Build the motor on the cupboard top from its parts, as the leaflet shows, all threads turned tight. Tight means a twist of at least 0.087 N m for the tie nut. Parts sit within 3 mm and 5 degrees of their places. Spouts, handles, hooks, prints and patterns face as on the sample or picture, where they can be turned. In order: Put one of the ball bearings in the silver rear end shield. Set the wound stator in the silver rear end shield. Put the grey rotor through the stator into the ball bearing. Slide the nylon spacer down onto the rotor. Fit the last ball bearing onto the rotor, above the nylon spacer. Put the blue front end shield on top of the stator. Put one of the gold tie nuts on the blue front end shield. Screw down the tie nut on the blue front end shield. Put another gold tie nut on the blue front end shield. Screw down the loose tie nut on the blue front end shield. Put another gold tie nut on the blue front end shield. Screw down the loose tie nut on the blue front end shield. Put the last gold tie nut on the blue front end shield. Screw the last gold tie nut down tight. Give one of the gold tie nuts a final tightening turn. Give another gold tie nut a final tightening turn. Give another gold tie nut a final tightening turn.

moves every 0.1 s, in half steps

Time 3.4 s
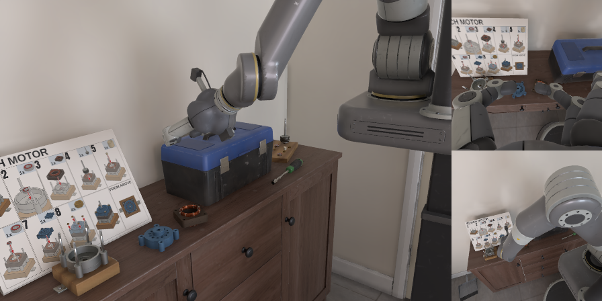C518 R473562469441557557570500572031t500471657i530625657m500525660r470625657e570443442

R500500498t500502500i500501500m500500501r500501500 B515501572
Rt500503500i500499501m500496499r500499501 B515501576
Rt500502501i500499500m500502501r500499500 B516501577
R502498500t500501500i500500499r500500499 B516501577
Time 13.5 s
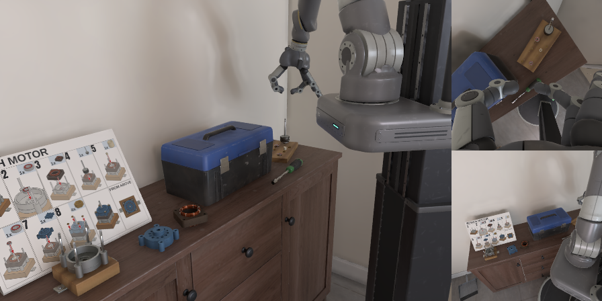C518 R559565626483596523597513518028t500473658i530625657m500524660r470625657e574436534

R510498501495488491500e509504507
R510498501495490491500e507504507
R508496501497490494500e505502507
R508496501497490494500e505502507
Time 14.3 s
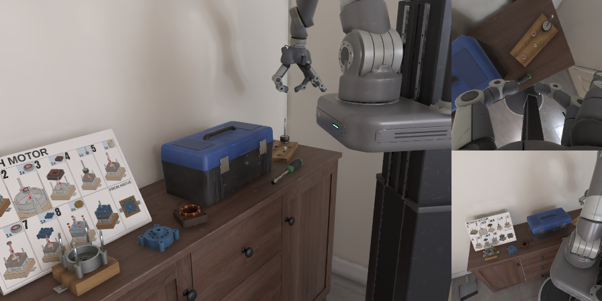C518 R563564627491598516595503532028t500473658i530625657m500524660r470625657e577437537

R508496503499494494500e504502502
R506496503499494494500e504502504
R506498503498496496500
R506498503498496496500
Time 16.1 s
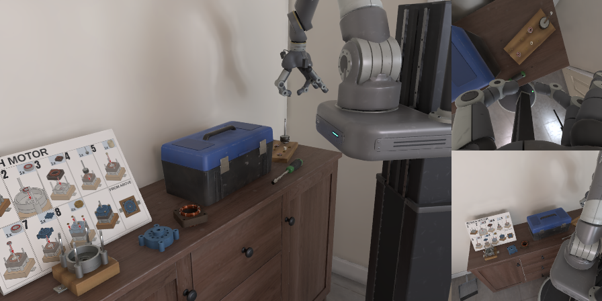C518 R566569628497599514592497539028t500473658i530625657m500524660r470625657e578444538

R500550500e499544506
R500544502e500542504
R500540500e500540502
R500536498e500538500
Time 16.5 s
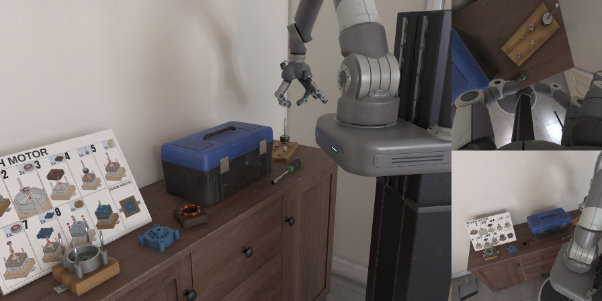C518 R566579628497599514592497539028t500473658i530625657m500524660r470625657e578453539

R500536498e500538500
R500534500e500538500
R500536500e500540500
R500538500e500542500
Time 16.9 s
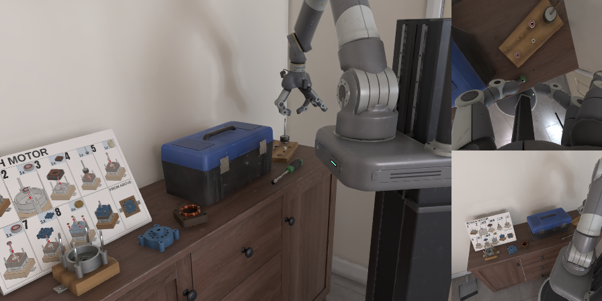C518 R566588628497599514592497539028t500473658i530625657m500524660r470625657e578462539

R500542500e500542502
R500540500e500540502
R500538500e500540502
R500536500e500540500
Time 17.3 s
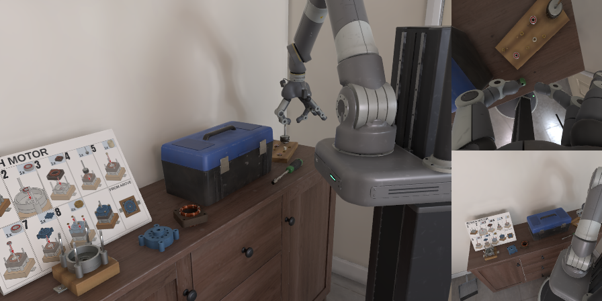C518 R566597628497599514592497539028t500473658i530625657m500524660r470625657e578471539

R500536500e500540500
R500532500e500538496
R500520500e500528496
Re500512498
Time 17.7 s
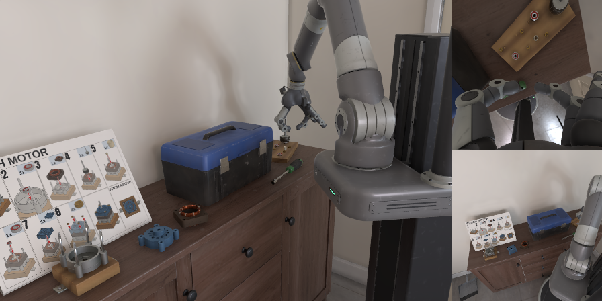C518 R566604628497599514592497539028t500473658i530625657m500524660r470625657e578479538

hold
R500502498
hold
hold
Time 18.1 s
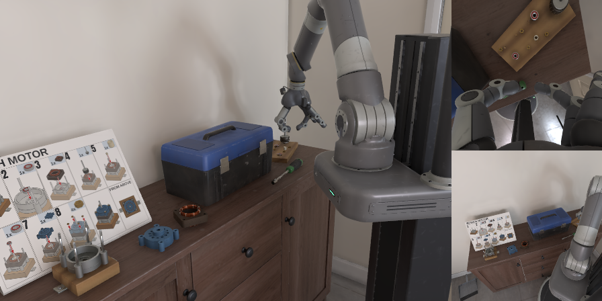C518 R566604628497599514592497539028t500473658i530625657m500524660r470625657e578479538

R489512507496500498500
R478526516494500497500
R465544525490500497500
R459552528486500497500
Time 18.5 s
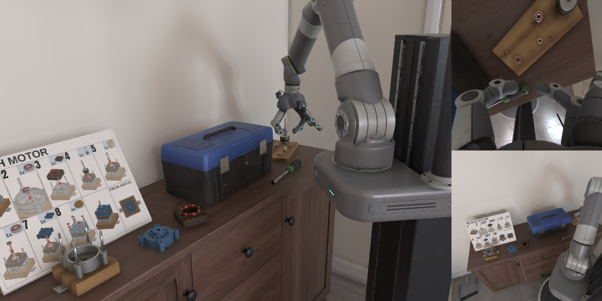C518 R561609631499600509592498539028t500473658i530625657m500524660r470625657e575484544

R457552528486500497500
R463548524488500497500
R478542514492500499500
R493536505
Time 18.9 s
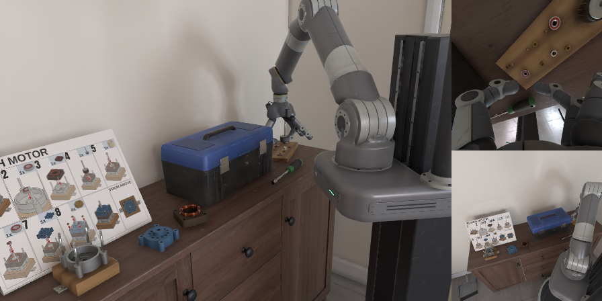C518 R554620636501600500592499539028t500473658i530625657m500524660r470625657e569495556

R498520500
hold
hold
hold
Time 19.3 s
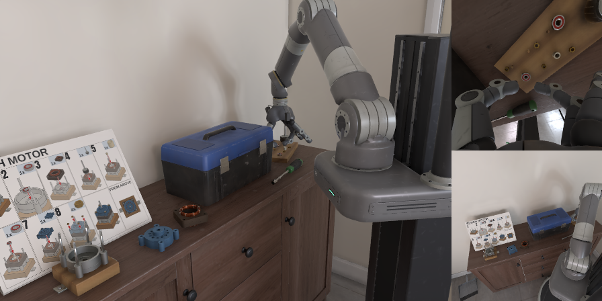C518 R554622636500600500592500539028t500473658i530625657m500524660r470625657e569496557

R502520500
R502538498e507518515
R500536498
R500522500
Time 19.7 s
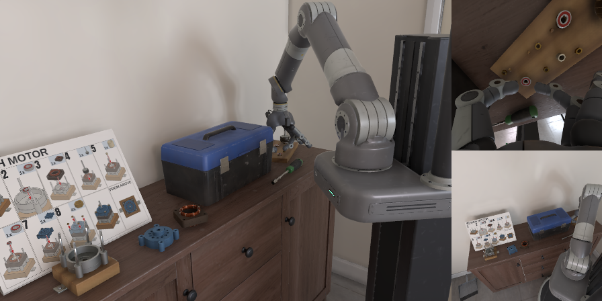C518 R554628636500600500592500539028t500473658i530625657m500524660r470625657e569499559

R500514500
R500512500
R502508500
hold
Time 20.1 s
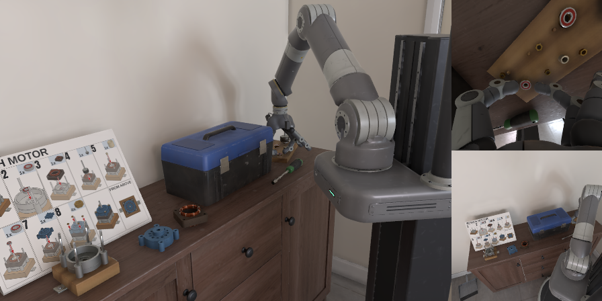C518 R554631636500600500592500539028t500473658i530625657m500524660r470625657e569501560

hold
hold
R498500498
R498500498500500502500
hold
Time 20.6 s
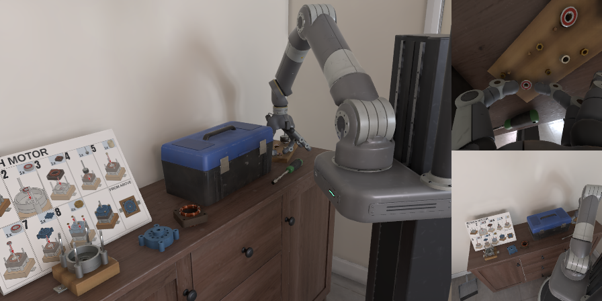C518 R554631636500600500592500539028t500473658i530625657m500524660r470625657e569500560

hold
Rt500505500m500495500
hold
Rm500495500
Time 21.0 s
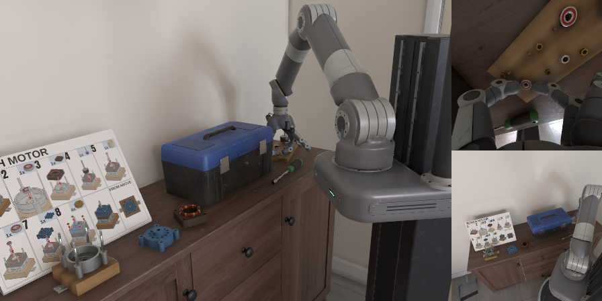C518 R554631636500600500592501539020t500477658i530625657m500520660r470625657e570500560

Rt500503500m500495500
Rt500503500m500495500
Rt500503500m500495500
Rt500499500m500499500
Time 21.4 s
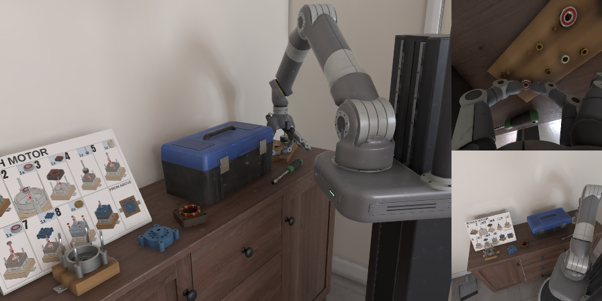C518 R554631636500600500592501539014t500479658i530625657m500516661r470625657e570500560

Rt500501499i500499501m500497498r500499501
Rt500502498i500496504m500496497r500496504
Ri500494505r500494505
R500496500t500504498i500493506m500494498r500493506
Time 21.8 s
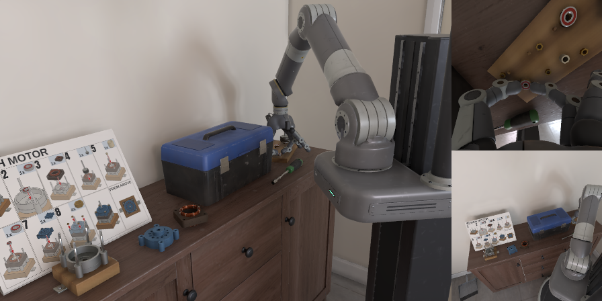C518 R554631636500600500592501539014t500478658i530620661m500516660r470620661e570500560

R500488500i500492506r500492506
R500482500t500505498i500492506m500493497r500492506
R500482500i500492506m500492496r500492506
R500470500t500506497i500492505r500492505
